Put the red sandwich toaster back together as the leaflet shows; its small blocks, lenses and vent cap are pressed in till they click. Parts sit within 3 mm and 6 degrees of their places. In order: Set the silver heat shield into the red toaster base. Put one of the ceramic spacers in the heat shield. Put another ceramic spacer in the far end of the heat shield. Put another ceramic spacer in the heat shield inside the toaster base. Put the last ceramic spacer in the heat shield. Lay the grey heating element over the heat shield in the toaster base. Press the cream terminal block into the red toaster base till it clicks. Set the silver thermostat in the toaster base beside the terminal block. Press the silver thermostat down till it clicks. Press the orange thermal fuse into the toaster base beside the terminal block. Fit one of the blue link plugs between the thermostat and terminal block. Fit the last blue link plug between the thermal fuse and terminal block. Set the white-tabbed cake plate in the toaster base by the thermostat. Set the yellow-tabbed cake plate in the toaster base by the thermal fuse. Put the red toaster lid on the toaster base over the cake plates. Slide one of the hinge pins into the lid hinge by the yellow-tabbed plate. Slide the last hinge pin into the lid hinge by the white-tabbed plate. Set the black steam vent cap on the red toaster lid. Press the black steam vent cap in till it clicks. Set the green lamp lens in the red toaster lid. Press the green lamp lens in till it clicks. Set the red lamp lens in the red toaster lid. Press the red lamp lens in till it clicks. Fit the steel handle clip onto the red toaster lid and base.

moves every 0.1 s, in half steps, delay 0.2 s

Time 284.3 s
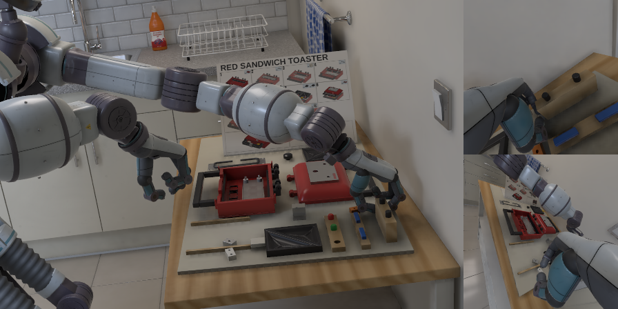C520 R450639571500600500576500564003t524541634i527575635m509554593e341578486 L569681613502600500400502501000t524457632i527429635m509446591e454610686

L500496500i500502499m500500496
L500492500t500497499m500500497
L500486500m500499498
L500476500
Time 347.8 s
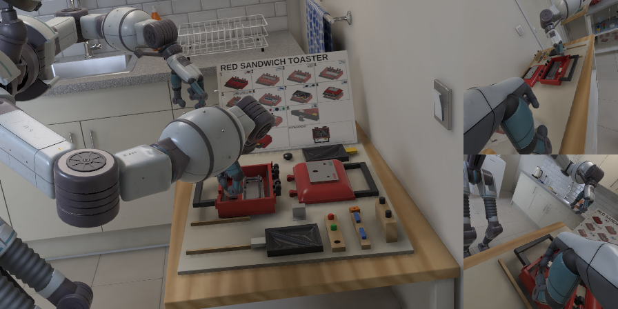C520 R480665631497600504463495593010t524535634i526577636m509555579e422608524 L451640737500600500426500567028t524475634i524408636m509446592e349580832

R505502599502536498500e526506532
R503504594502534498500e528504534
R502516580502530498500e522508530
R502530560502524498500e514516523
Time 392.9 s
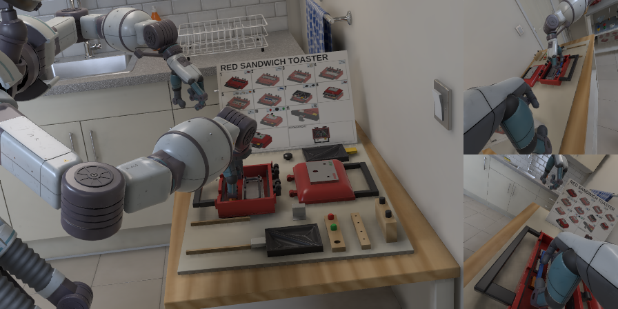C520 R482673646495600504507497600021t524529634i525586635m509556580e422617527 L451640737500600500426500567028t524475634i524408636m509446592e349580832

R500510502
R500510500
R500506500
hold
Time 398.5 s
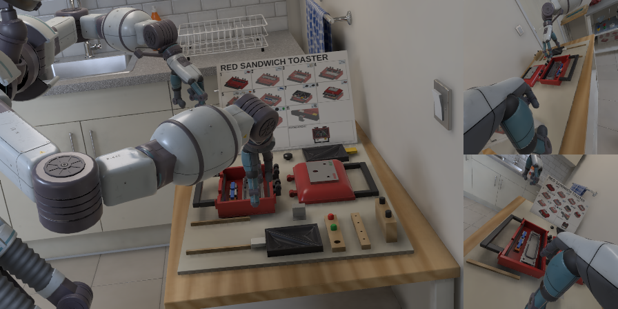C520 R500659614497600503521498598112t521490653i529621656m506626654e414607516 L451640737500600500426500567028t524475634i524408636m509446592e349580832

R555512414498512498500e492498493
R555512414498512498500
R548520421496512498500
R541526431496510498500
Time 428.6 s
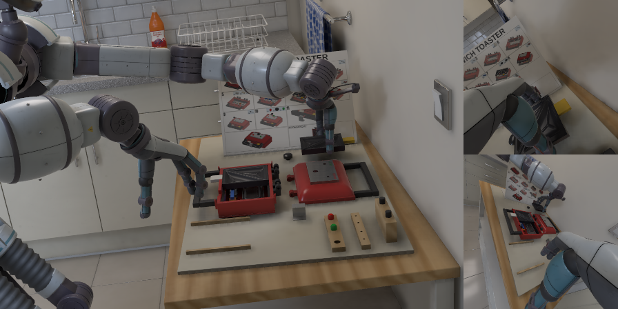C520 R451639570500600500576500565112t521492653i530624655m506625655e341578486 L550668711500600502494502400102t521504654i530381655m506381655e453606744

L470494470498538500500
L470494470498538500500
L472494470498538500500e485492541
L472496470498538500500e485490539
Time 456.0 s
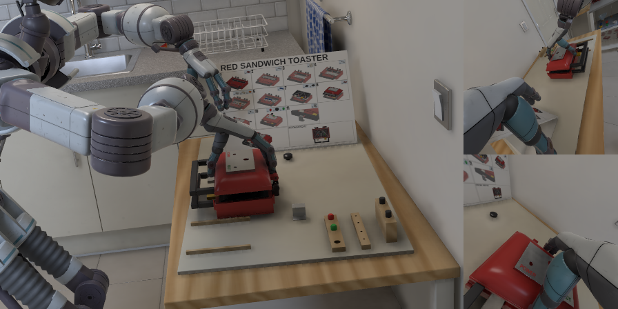C520 R488661652501600494600499502119t523477647i530636650m505636654e437595543 L463640749500600501426499568115t522510653i530375655m506374655e365581849

R498502500498500500500t496513503i500486504m500486502
R498508502
R500512502498502500500
R500510502
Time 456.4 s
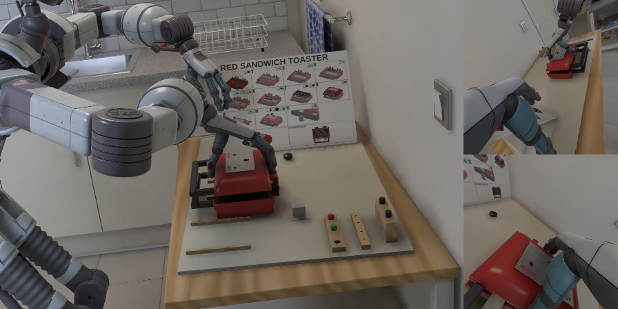C520 R488662652502600493600499502119t523477647i530636650m505635654e437595543 L463640749500600501426499568115t522510653i530375655m506374655e365581849

R500504502498502500500
hold
hold
hold
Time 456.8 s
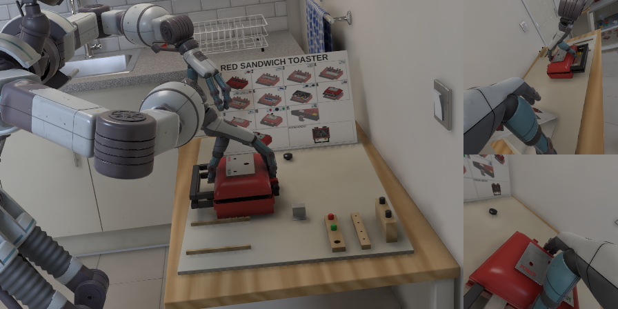C520 R488664653502600492600498500119t523477647i530636650m505635654e438597545 L463640749500600501426499568115t522510653i530375655m506374655e365581849

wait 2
R500498500
hold
R500500500
R500502500
R498504502
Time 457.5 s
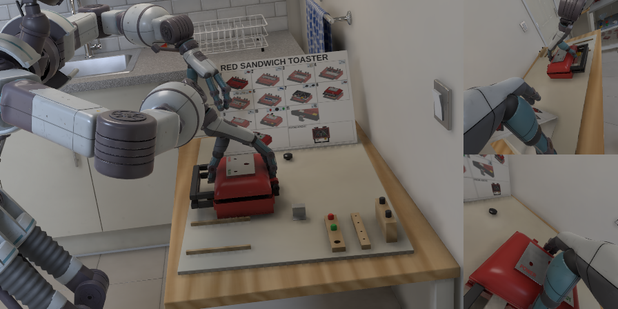C520 R488664653502600492600498500119t523477647i530636650m505635654e438597545 L463640749500600501426499568115t522510653i530375655m506374655e365581849

R498506502e504496504
R498506500
R500506500
R500508500
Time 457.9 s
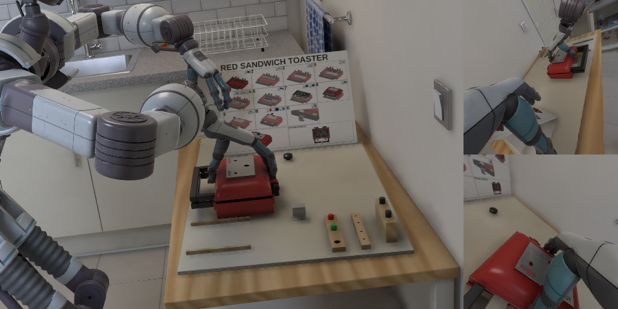C520 R488666653502600492600498500119t523477647i530636650m505635654e438597545 L463640749500600501426499568115t522510653i530375655m506374655e365581849

hold
R500504500
R500498500
hold
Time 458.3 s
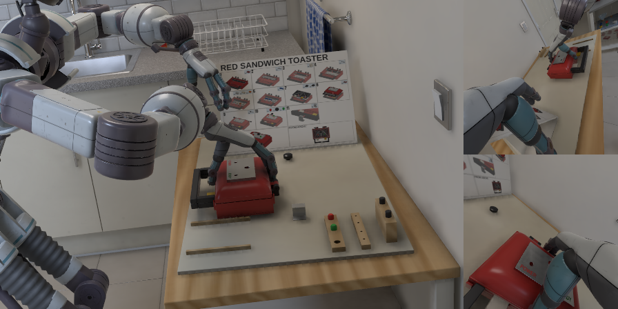C520 R488667653502600492600498500119t522477647i530636650m505635654e438597545 L463640749500600501426500568115t522510653i530375655m506374655e365581849

R500498500
hold
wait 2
R498498500498498502500
R496500500
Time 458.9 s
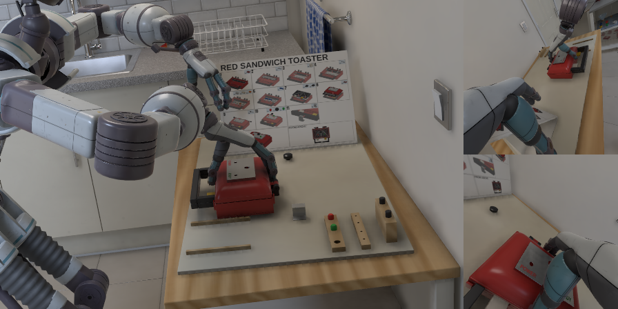C520 R488667653502600492600498500119t522477647i530636650m505635654e438598545 L463640749500600501426499568115t522510653i530375655m506374655e365581849

R494500502500496500500
R490500503500492500500
R486500505500490502500
R482500505500488502500t495512503i501484505m502485502
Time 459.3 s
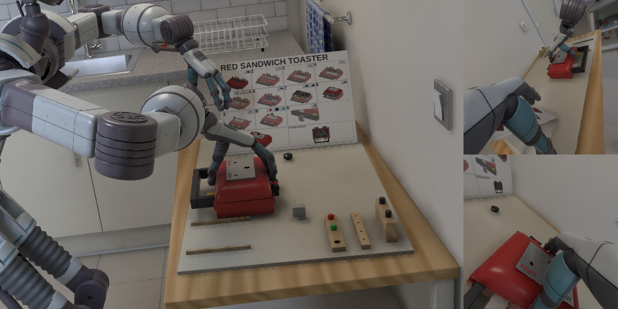C520 R488667653502600491600498502119t523477647i529636650m505636654e438597545 L463640749500600501426499568115t522510653i530375655m506374655e365581849

R477500506500484500500
R473500508500482500500
R471500508500482500500
R471500506500482502500t493512502i502482505
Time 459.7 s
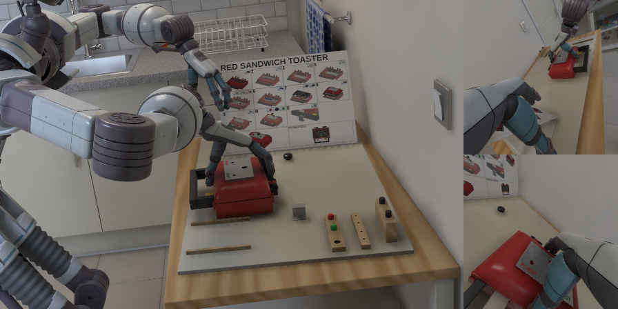C520 R486667653503600491600498509119t524478648i529638649m504637653e437597544 L463640749500600501426499568115t522510653i530375655m506374655e365581849

R473500506502482502500
R475500506502484500500
R477500506500486500500
R480500504500486502500
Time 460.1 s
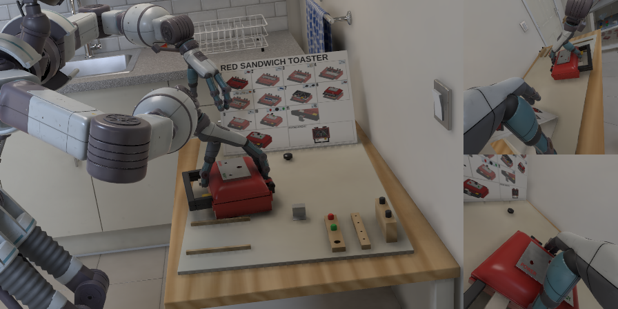C520 R482667654503600492598498518119t524479648i529638649m505637653e435597542 L463640749500600501426499568115t522510653i530375655m506374655e365581849

R484500505e494492494
Re498492498
hold
hold
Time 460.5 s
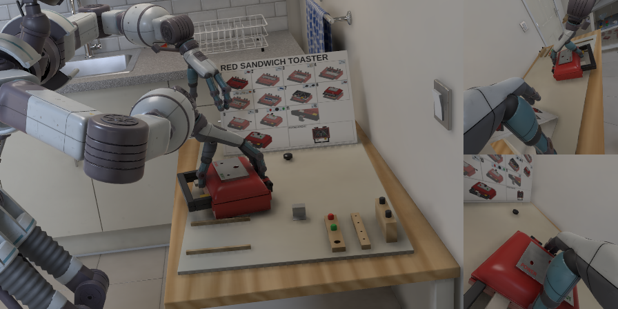C520 R480667655503600492597499523119t523479648i529638649m505637653e434597541 L463640749500600501426499568115t522510653i530375655m506374655e365581849

hold
hold
hold
R496500500
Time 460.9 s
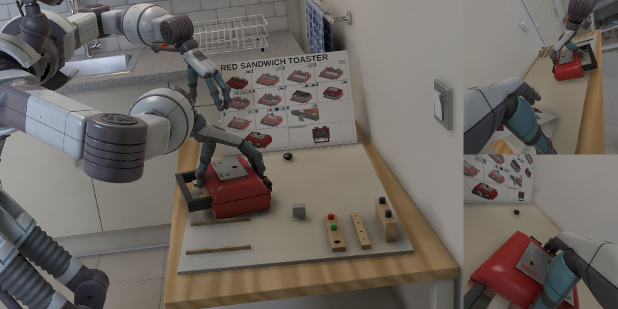C520 R480667655504600492597498523119t522479647i530637649m506637653e434596540 L463640749500600501426499568115t522510653i530375655m506374655e365581849

hold
hold
hold
hold
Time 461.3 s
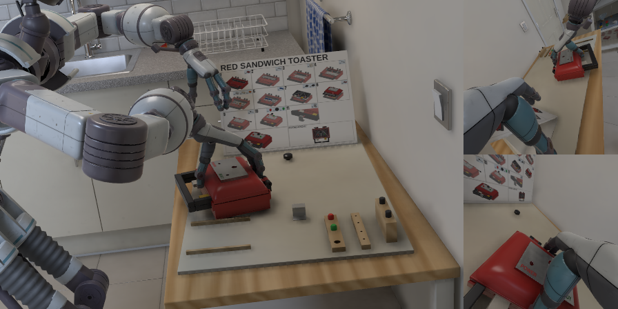C520 R480667655504600492597498524119t521478647i530637649m506637653e434596540 L463640749500600501426499568115t522510653i530375655m506374655e365581849

hold
hold
hold
R502498500
R504498500500502502500
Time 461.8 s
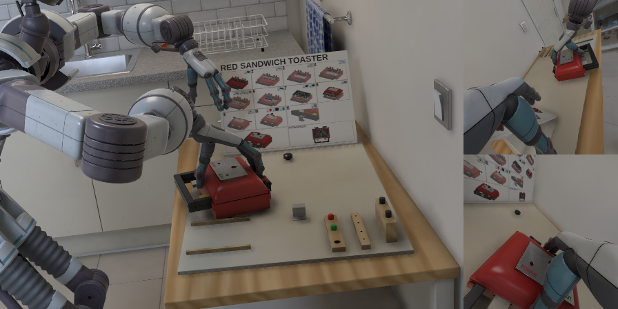C520 R479667655504600492597498525119t521478647i531637649m506637653e433596540 L463640749500600501426499568115t522510653i530375655m506374655e365581849

R506498498t498512503
hold
R502498500498502500500
hold
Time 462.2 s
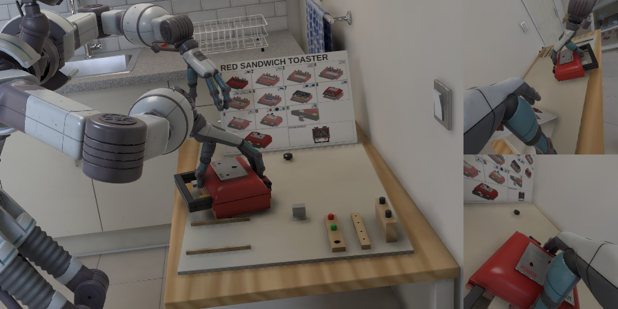C520 R480667655503600492597498524119t520477647i531636650m507636653e434596540 L463640749500600501426499568115t522510653i530375655m506374655e365581849

hold
R500498500500500502500
Rt500513503i499485504m499486502
hold
R500502500t500510502i499489503m499489501
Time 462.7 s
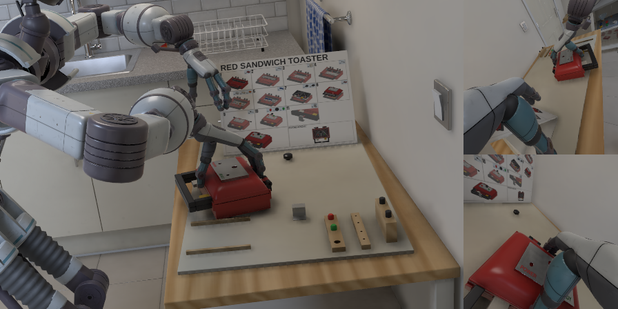C520 R480667655504600492597498523119t521477647i531636650m507636653e434596541 L463640749500600501426499568115t522510653i530375655m506374655e365581849

Rt499503501i500496502m500496501
Rt499499500i501500500m501500500
Rt499499499i501500500m501500500
Rt499499499i500500499m501500499
Rt500499499i500501499m500501499
Rt498497498i500503498m500503498
Rt503494495i500508494m499508494
Rt499495496i499507495m499508493
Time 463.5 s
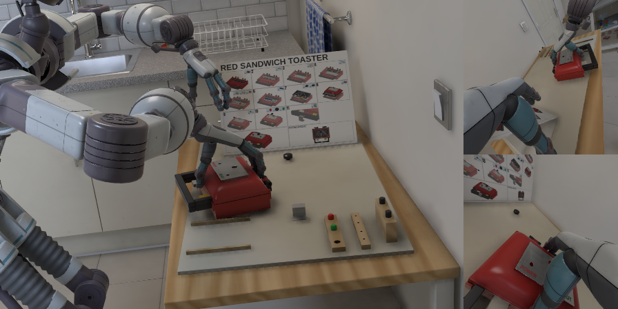C520 R480667655503600492597499523119t521475646i531638648m507638652e434597541 L463640749500600501426499568115t522510653i530375655m506374655e365581849

Rt500499498i499504497m499504495
Rt499501501i499500501
Rm500499500
hold
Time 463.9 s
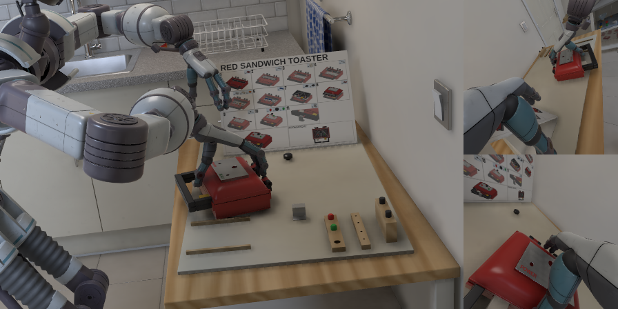C520 R480667655503600492597499523119t521470642i530645643m506645646e434596541 L463640749500600501426499568115t522510653i530375655m506374655e365581849

hold
R500476500
R500452500
R500446500e502466496
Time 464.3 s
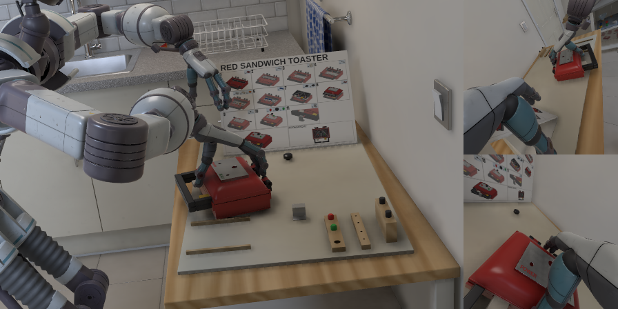C520 R480667655503600492597499523119t521472644i530644645m506645646e434596541 L463640749500600501426499568115t522510653i530375655m506374655e365581849

R498456500
R498474500
R500492500
hold
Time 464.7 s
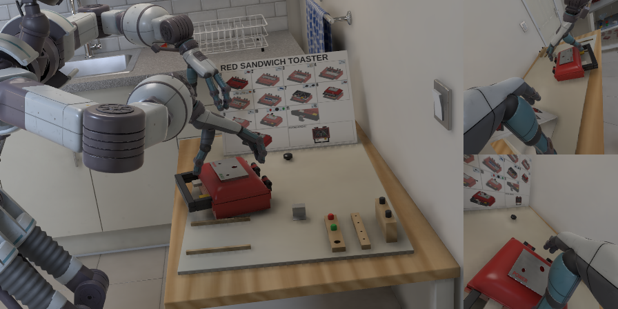C520 R480657655503600492597499523119t521472644i530644645m506644646e434591540 L463640749500600501426500568115t522510653i530375655m506374655e365581849

hold
hold
Rt500501501i498498502m500491502
Rt501505504i496493505m500460500
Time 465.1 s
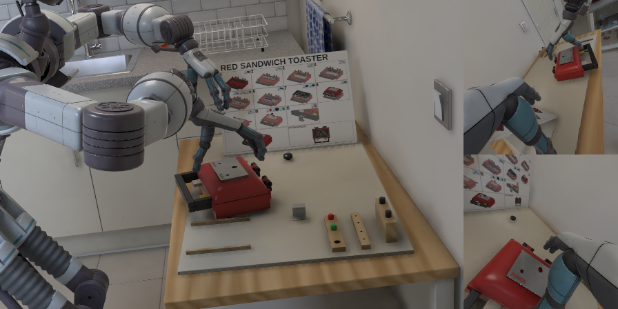C520 R480656655503600492597499523119t521472644i530644645m506644646e434590540 L463640749500600501426499568115t522510653i530375655m506374655e365581849

Rt501510506i493489506m501423476
Rt502513507i494488506m502425451
Rt501510505i496491504m502454451
Rt499506502m501486475
